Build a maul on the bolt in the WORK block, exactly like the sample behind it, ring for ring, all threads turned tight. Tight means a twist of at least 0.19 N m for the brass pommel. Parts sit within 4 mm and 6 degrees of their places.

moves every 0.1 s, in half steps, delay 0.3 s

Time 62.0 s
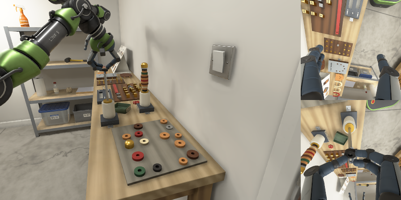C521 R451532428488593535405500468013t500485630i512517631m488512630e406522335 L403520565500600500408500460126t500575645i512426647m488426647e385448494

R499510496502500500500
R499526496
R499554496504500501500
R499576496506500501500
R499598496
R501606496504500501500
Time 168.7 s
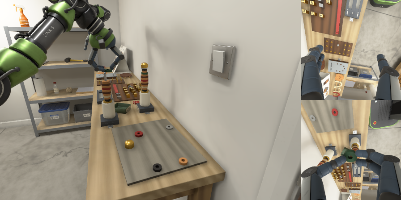C521 R456529418502599515405507470020t500481629i512518631m488518631e406521339 L403520565500600500408500460126t500575645i512426647m488426647e385448494

hold
hold
R499500496
hold
hold
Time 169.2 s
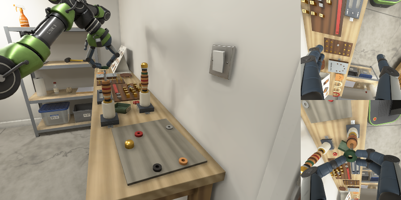C521 R452530427502599516405507469020t500481629i512518631m488518631e406520342 L403520565500600500408500460126t500575645i512426647m488426647e385448494

R498500498
R496502497
R497506495
R497508495
R499508496
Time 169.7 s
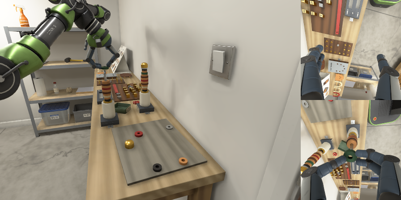C521 R451531427502599516405507469020t500481629i512518631m488518631e406520342 L403520565500600500408500460126t500575645i512426647m488426647e385448494

R498508498
R498508498
hold
hold
hold
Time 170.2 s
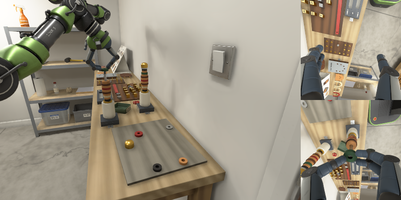C521 R451533427502599516405507469020t500481629i512518631m488518631e405520341 L403520565500600500408500460126t500575645i512426647m488426647e385448494

R499508496
R499520496
R498536498
R500546498
R499546496
R499536496
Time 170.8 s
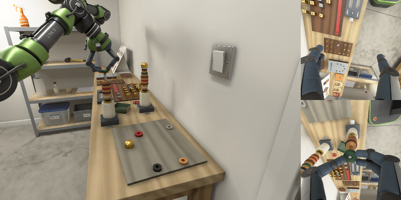C521 R451536427502599516405507469020t500481629i512518631m488518631e405521340 L403520565500600500408500460126t500575645i512426647m488426647e385448494

R498520498
R498508498
hold
hold
Rt500509495i500494498m500493497
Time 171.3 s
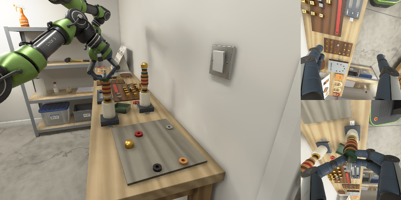C521 R451543427502599516405507469020t500481629i512518631m488518631e404522337 L403520565500600500408500460126t500575645i512426647m488426647e385448494

Rt500503498i500498499m500498499
Rt500499500i500501500m500501500
Rt500497500i500502500m500502500
Rt500496500i500504500m500504500
Rt500495500i500505500m500505500
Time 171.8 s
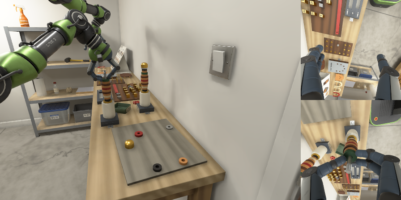C521 R451543427502599516405507469020t500481629i512518631m488518631e404522337 L403520565500600500408500460126t500575645i512426647m488426647e385448494

Rt500496500i500505500m500505500
hold
hold
Ri500500499
hold
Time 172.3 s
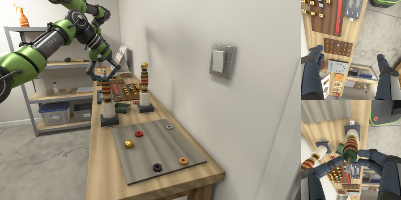C521 R451543427502599516405507469032t500475629i512524630m488524631e404522337 L403520565500600500408500460126t500575645i512426647m488426647e385448494

hold
R501496496m500500499
R501488490
R505480478
R517482450
R531490419
R552508402500502500500
R570524400500504500500
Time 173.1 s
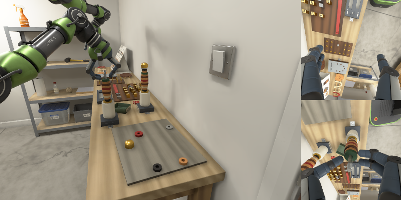C521 R453541422502599516405507469032t500475629i512524630m488524630e404522336 L403520565500600500408500460126t500575645i512426647m488426647e385448494

R583540406500506500500
R591546411500506498500
R594550416498506498500
R594552418498506498500
R594552418500508498500
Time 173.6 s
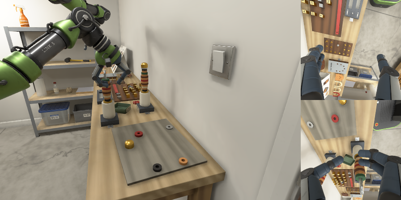C521 R467546404503599516404507472032t500475629i512524630m488524630e403526324 L403519565500600500408500460126t500575645i512426647m488426647e385448494

R594552416500508498500
R594552416500508498500
R594552416500506498500
R594552418500506498500
R594552418500506498500
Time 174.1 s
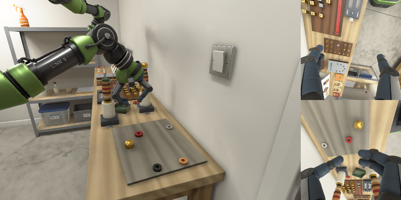C521 R488558386504599515403507477032t500475629i512524630m488524630e405526318 L403520565500600500408500460126t500575645i512426647m488426647e385448494

R594550418500508498500
R596550416500508498500
R594552418500506498500
R592552420500506498500
R574554433
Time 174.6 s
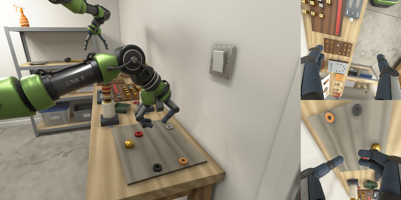C521 R509569369505599515402508481032t500475629i512524630m488524630e412525317 L403520565500600500408500460126t500575645i512426647m488426647e385448494

R555550449
R533540468
R514528484
R503514494
R498506498
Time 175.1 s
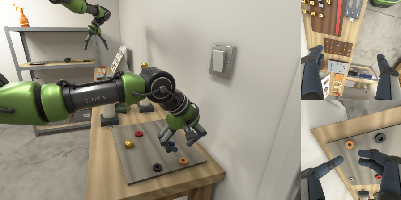C521 R525581356505599515402508484032t500475629i512524630m488524630e422522317 L403520565500600500408500460126t500575645i512426647m488426647e385448494

hold
hold
hold
R498508498
R496516499
R496530499
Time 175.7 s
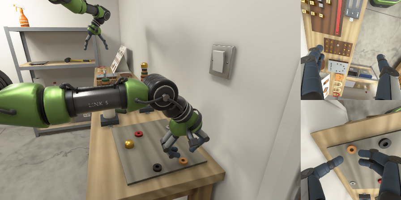C521 R525583355506599515402508484032t500475629i512524630m488524630e422522317 L403520565500600500408500460126t500575645i512426647m488426647e385448494

R496538499
R496536497
R498526498
hold
hold
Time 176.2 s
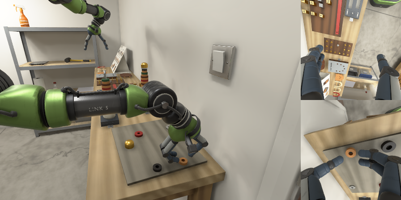C521 R525589356506599515402508484032t500475629i512524630m488524630e422522317 L403520565500600500408500460126t500575645i512426647m488426647e385448494

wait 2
Rt500505500i500495500m500495500
hold
Rt500505500
Rt500505500i500495500m500495500
Rt500505500i500495500m500495500
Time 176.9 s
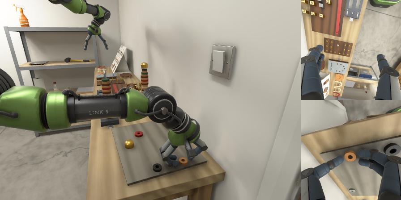C521 R525591356506599515402508484026t500478629i512521630m488521630e423522317 L403520565500600500408500460126t500575645i512426647m488426647e385448494

Rt500505500
Rt500499500i500501500m500495500
Rt500501500i500499500m500500501
Rt500503498i500497499m500498499
Rt500508496i500494497m500496497
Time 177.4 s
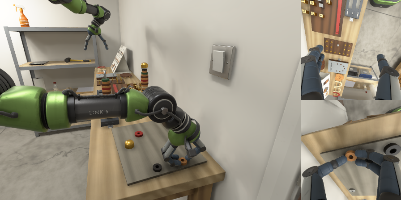C521 R525591356506599515402509484015t500484629i512516631m488516630e423522317 L403520565500600500408500460126t500575645i512426647m488426647e385448494

Rt500510494i500493496m500493495
hold
R498494498i500492497m500492496
R498482498
R489460507
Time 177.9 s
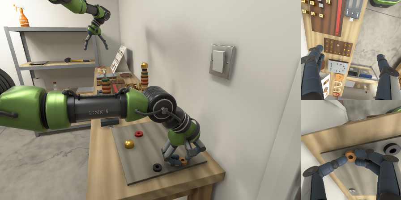C521 R525591356506599515402509484015t500484629i512516630m488516630e423522317 L403520565500600500408500460126t500575645i512426647m488426647e385448494

R475438521i500492496
R454424540500498500500
R438420556500496500500
R424424568500494500500
R421424574500494500500
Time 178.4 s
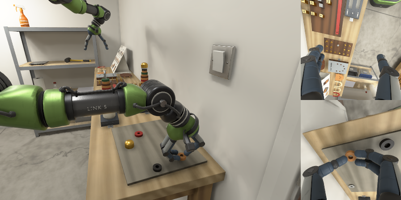C521 R522583358506599515402509484015t500484629i512516631m488516630e419523317 L403520565500600500408500460126t500575645i512426647m488426647e385448494

R419426576500494500500
R419426574500494502500
R419426574502494502500
R419426576502494502500
R417428576500494500500
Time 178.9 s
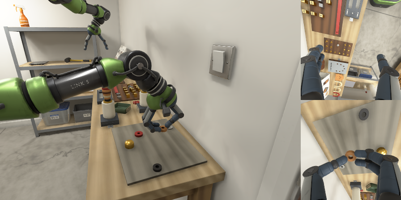C521 R506567374506599515402509480015t500484629i512516630m488516630e411525318 L403520565500600500408500460126t500575645i512426647m488426647e385448494

R417426576500494500500
R417426574500494502500
R419426574502494502500
R419426574502494502500
R419426576502494500500
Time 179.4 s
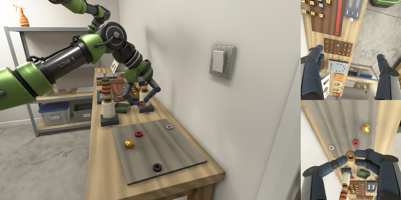C521 R487549392505599515404509475015t500484629i512516630m488515630e408525322 L403520565500600500408500460126t500575645i512426647m488426647e385448494

R417428576500494500500
R417432578500494500500
R413446579500494502500
R412460581
R417476576
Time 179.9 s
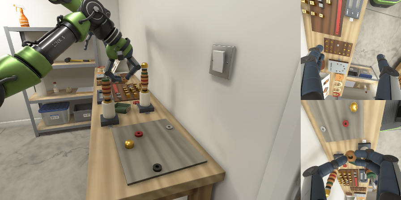C521 R471535408505599516405509472015t500484629i512516630m488515630e408523332 L403520565500600500408500460126t500575645i512426647m488426647e385448494

R429490565
R447502545
R470508524
R487508508
R496506499
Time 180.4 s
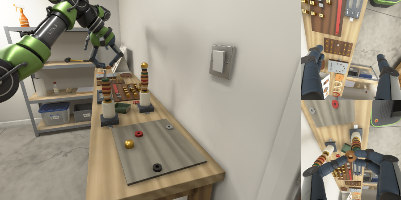C521 R454529424504599516405509469015t500484629i512516630m488515630e406520342 L403520565500600500408500460126t500575645i512426647m488426647e385448494

hold
hold
hold
hold
R499502496
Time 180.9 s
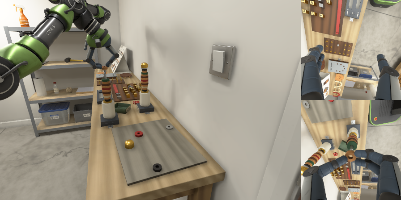C521 R451530427504599516405508469015t500484629i512516630m488515630e405520342 L403520565500600500408500460126t500575645i512426647m488426647e385448494

R499508496
R501510496
R501512496
hold
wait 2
R498498498
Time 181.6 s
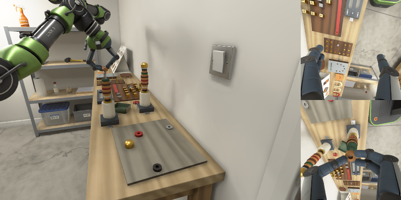C521 R452533427503599516405508469015t500484629i512516630m488515630e405520341 L403520565500600500408500460126t500575645i512426647m488426647e385448494

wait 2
R498506498
R498514498
R499528496
R499536496
R499536496
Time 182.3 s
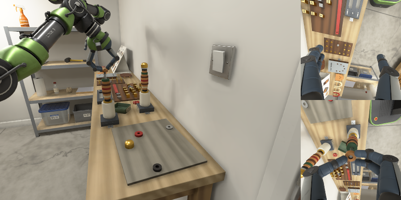C521 R452534427504599516405508469015t500484629i512516630m488515630e405521341 L403520565500600500408500460126t500575645i512426647m488426647e385448494

R499528496t500510495i500491495m500493497
R498516498
hold
hold
hold
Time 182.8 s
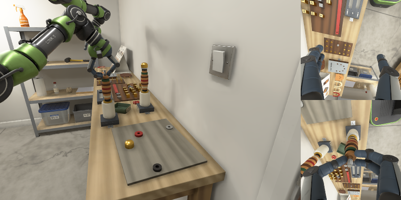C521 R451541427504599516405508469015t500484629i512516630m488515631e404522338 L403520565500600500408500460126t500575645i512426647m488426647e385448494

hold
Rt500505498i500495498m500497499
Rt500501500i500499500m500499500
Rt500498500i500502500m500502500
Rt500497500i500503500m500503500
Rt500495500i500505500m500505500
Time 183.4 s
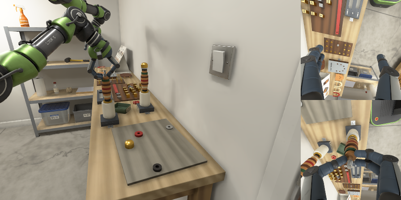C521 R451541427504599516405508469015t500484629i512516630m488515631e404522338 L403520565500600500408500460126t500575645i512426647m488426647e385448494

Rt500493500i500507500m500508500
Rt500494500
hold
hold
hold
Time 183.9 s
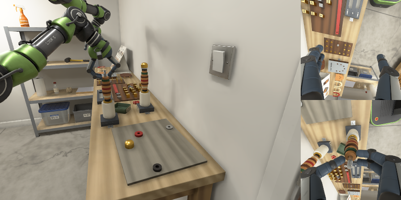C521 R451541427504599516405508469029t500477629i512522630m488522631e404522338 L403520565500600500408500460126t500575645i512426647m488426647e385448494

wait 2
R501492494
R502484488
R508480469
R518484440
R532496415
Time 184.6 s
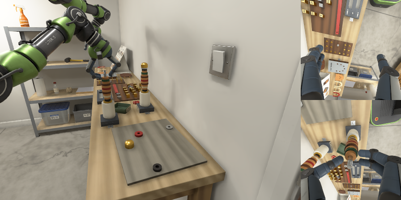C521 R452540426504599516405508469032t500475629i512524630m488524631e404522338 L403520565500600500408500460126t500575645i512426647m488426647e385448494

R546514399500502500500
R554532396500504500500
R562544399500506500500
R565552404500506500500
R565556406500506498500
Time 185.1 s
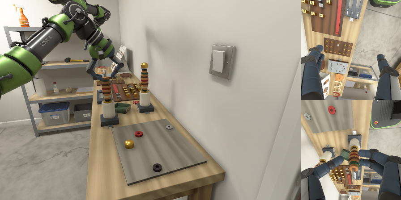C521 R461542408504599516405508471032t500475629i512524630m488524631e403525327 L403520565500600500408500460126t500575645i512426647m488426647e385448494

R565556406500506498500
R565556406500506498500
R567556406500506500500
R567558406500506500500
R567558404498508500500
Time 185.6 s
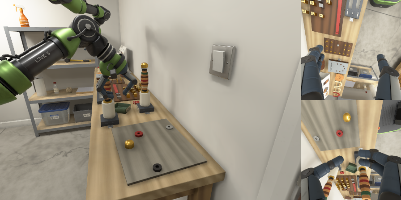C521 R475554388504599516404508475032t500475629i512524630m488524631e399527315 L403520565500600500408500460126t500575645i512426647m488426647e385448494

R565556406498508498500
R565556406500506498500
R565558406500506498500
R565558406500506498500
R565558408500508498500
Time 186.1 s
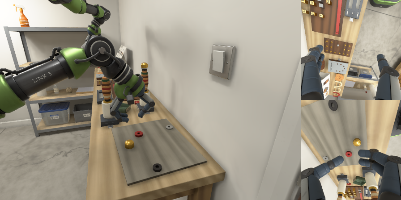C521 R489565370505599516402508479032t500475629i512524630m488524631e397528310 L403520565500600500408500460126t500575645i512426647m488426647e385448494

R558556417
R545554433498504500500
R530546456
R515534476
R506522489
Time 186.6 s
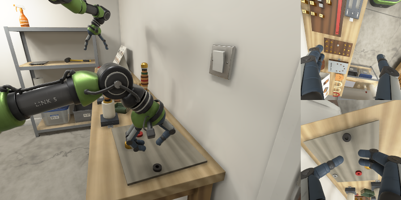C521 R503579350505599516402508484032t500475629i512524630m488524631e400527310 L403520565500600500408500460126t500575645i512426647m488426647e385448494

hold
R498502498
hold
hold
hold
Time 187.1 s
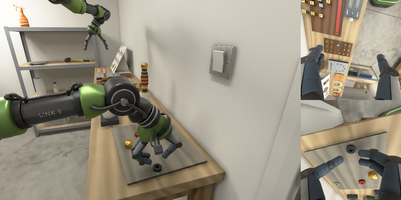C521 R504583349506599515402508484032t500475629i512524630m488524631e401527310 L403520565500600500408500460126t500575645i512426647m488426647e385448494

R500508498
R500516500
R500530500
R500538500
R500536498
R500526498
hold
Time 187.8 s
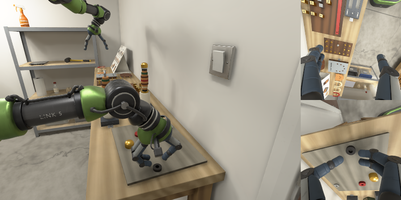C521 R504587349506599515402508484032t500475629i512524630m488524631e401527310 L403520565500600500408500460126t500575645i512426647m488426647e385448494

hold
hold
hold
Rt500505500i500495500m500495500
hold
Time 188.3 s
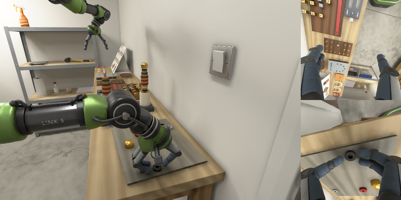C521 R504591349506599515402508484032t500475629i512524630m488524631e402527310 L403520565500600500408500460126t500575645i512426647m488426647e385448494

Rt500505500m500495500
Rt500505500i500495500m500495500
Rt500505500i500495500m500495500
Rt500505500i500495500m500495500
Rt500500501i500500501m500495500
Rt500499500i500501500m500498500
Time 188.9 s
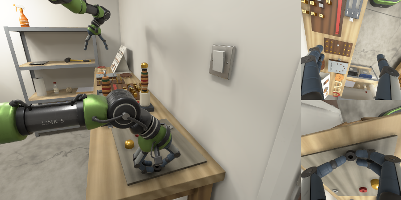C521 R504591349506599515402508484017t500483629i512517631m488517631e402527310 L403520565500600500408500460126t500575645i512426647m488426647e385448494

Rt500503498i500497498m500497498
Rt500508496i500494497m500495497
hold
hold
R498494498t500508496i500493497m500494497
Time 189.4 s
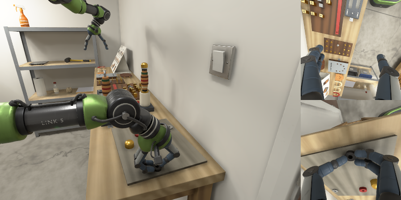C521 R504591349506599515402508484014t500484629i512516630m488514631e402527310 L403520565500600500408500460126t500575645i512426647m488426647e385448494

R498484498
R493464507
R485440520
R470426540500496500500
R456422559
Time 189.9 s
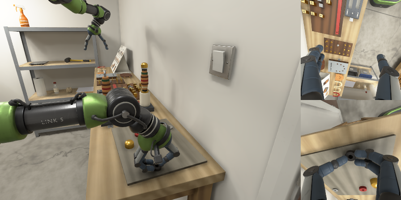C521 R504588349506599515402508484014t500484629i512516631m488514631e401527310 L403520565500600500408500460126t500575645i512426647m488426647e385448494

R446424573500494500500
R443424581502494500500
R442424583502494500500t500509494i500492496m500493496
R441424581502494500500t500510494
R441424581500494500500
